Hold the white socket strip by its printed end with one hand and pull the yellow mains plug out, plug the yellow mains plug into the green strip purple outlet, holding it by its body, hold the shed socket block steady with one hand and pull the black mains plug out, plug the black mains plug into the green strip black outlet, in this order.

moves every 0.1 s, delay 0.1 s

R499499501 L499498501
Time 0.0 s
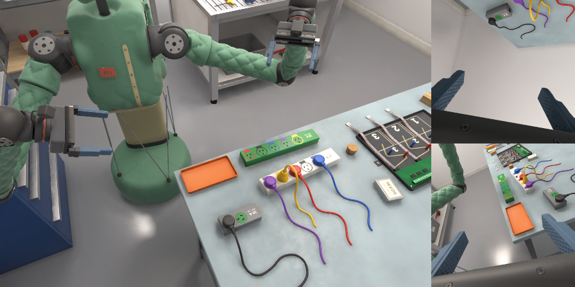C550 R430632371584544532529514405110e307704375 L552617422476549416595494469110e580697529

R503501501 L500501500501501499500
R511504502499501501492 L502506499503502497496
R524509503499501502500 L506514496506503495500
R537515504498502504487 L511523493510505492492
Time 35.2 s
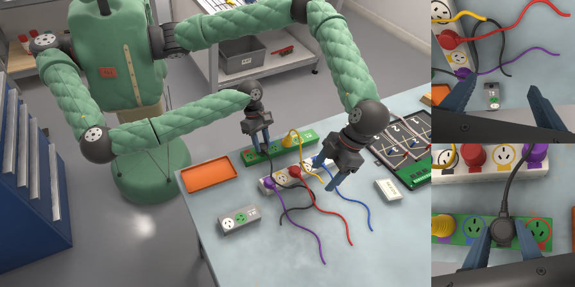C550 R543696410528588462420499440036e410658385 L575668360471594483517487402076e575601495

R499513500
R499515500
R499516500
R499515500
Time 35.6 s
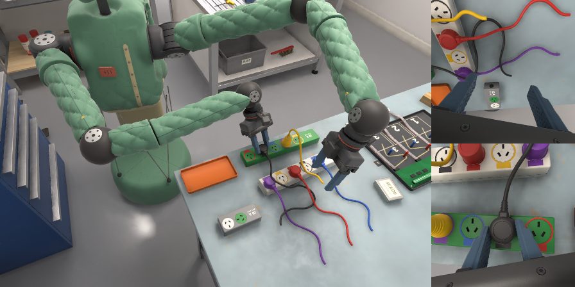C550 R543699410529588461420500440036e410660385 L575668360471594483517487402076e575601495

hold
hold
R499504501
R499497501502500502522
R499496501
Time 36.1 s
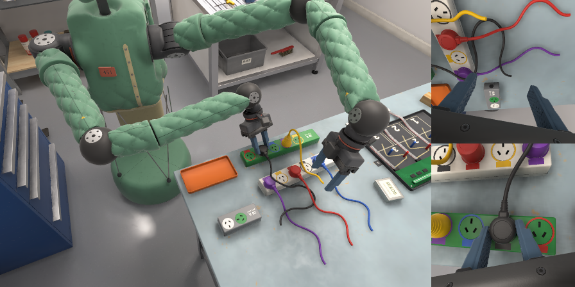C550 R543699410529588462420500440036e410660385 L576668360471594483517487402076e575602495

hold
hold
hold
hold
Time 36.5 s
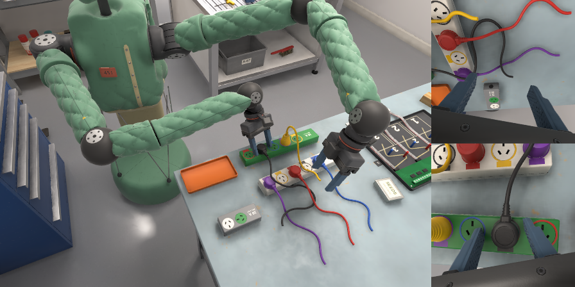C550 R543698410528589463420500440058e410659385 L575668360471594483517487402076e575601495

R499497500
R499492501
R498484502
R496471505
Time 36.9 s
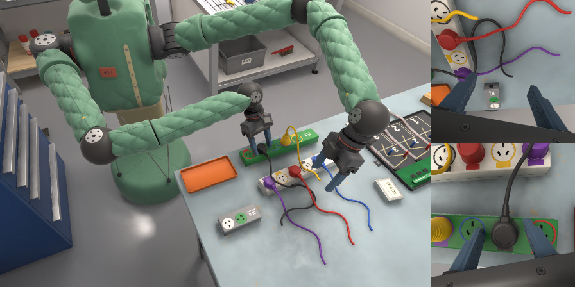C550 R543697410527589463420500440058e410658385 L576668360471594483517487402076e575601495

R494459506
R493451509
R492451511
R491452512e502469503
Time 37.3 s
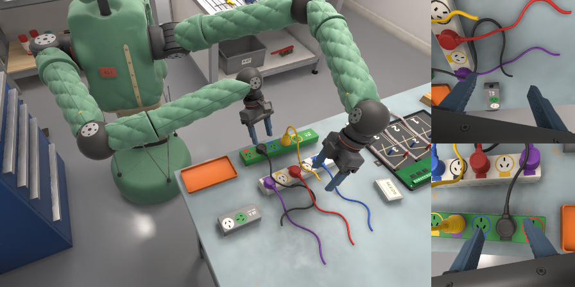C550 R541680413528589463420500440058e410648385 L575668360471594483517487402076e575601495

R491455511e500462503
R493466508e500472503
R495476506
R497490503
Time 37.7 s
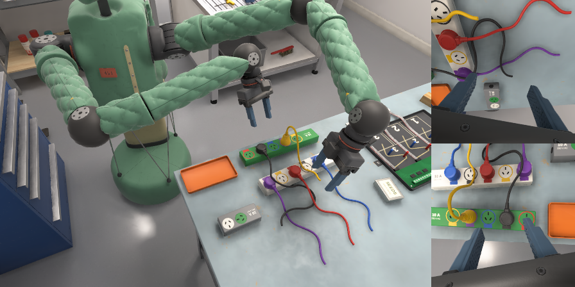C550 R538665417528589463420500440058e409636386 L575668360471594483517487402076e575601495

R498496501
hold
hold
hold
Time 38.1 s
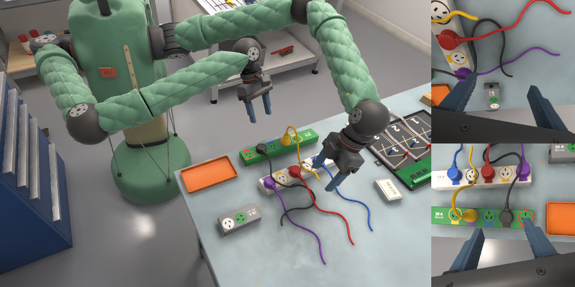C550 R538663417527589463420500440058e409635386 L576668360471594483517487402076e575601495

hold
hold
hold
hold
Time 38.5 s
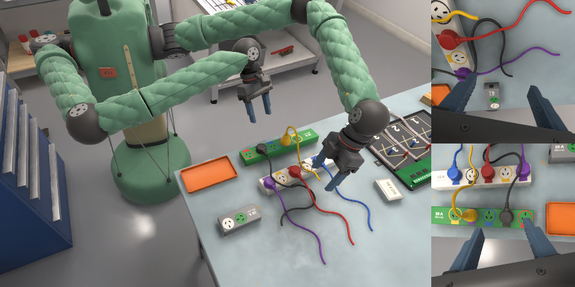C550 R538663417527589463420500440058e409635386 L575668360471594483517487402076e575601495

hold
hold
hold
hold
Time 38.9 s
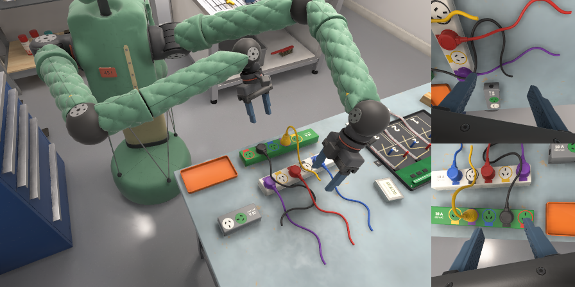C550 R538663417527589463420500440058e409635386 L575668360471594483517487402076e575601495

done
